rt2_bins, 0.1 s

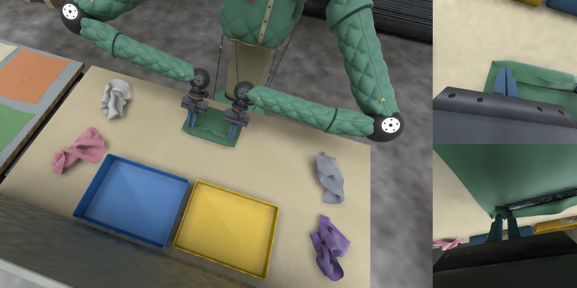R 588 -142 33, 64 0 -77, 1 100 0, 12. L 589 52 35, 64 -1 -77, -1 -100 1, 2. Base. Camera 988 84 847, -39 -9 -92, -31 95 4

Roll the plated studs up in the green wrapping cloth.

0 128 127 128 128 128 128 217 128 129 128 128 128 128 218 128 128 128
